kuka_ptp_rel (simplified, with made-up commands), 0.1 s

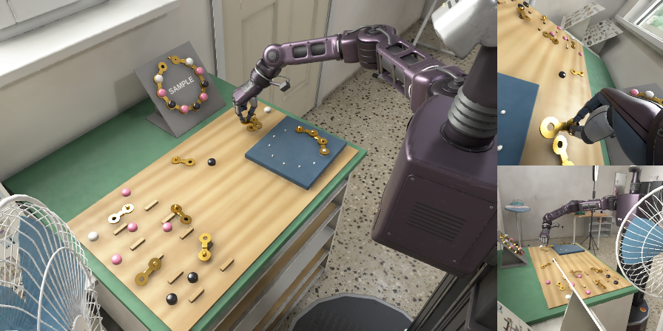R joints 78 54 -97 67 121 -45 -54, 572 -285 65, 1 0 -100, 63 78 0, 0, tips 13 30 104, 15 46 105, 5 38 53, -9 35 48, -18 34 43. Torso joints 581. Base. Camera 104 498 793, 35 -61 -71, -87 -50 0

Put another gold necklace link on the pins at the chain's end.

PTP_REL {A1 -1.01, A2 1.21, A3 1.41, A4 0.38, A5 1.25, A6 -2.61, A7 -5.16}
GRIP(0.3)
SET_thumb({thumb_x 1.1, thumb_y -0.8, thumb_z 1.0})
SET_little({little_x -0.4, little_y 1.0, little_z -0.8})
